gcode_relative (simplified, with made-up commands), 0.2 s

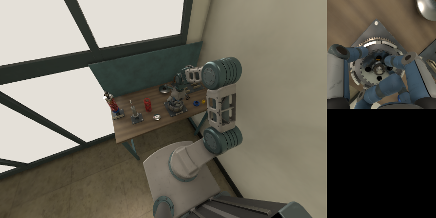R 496 -178 74, 18 -1 -98, 1 -100 1, 82, tips 0 -49 159, 22 0 158, 0 52 158, 24 0 98. Base. Camera 7 135 749, 54 -23 -81, -39 -92 0

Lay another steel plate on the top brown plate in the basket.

G91 G1 X0.3 Y-0.1 Z6.5 A0.0 B0.0 C0.0 S96.6
